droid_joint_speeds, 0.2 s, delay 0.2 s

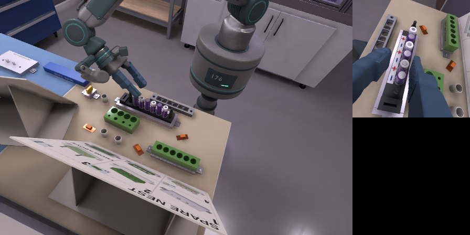R joints 47 56 76 35 85 33, 505 -302 106, 8 75 -65, 99 -10 1, 35. Torso joints 259. Base. Camera 950 -111 605, -61 -5 -79, -26 95 14

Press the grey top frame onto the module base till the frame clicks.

[-0.24, -0.55, 0.78, -0.25, -0.85, 0.14, 0.47, 0.000, 0.000, 0.000, 0.00]
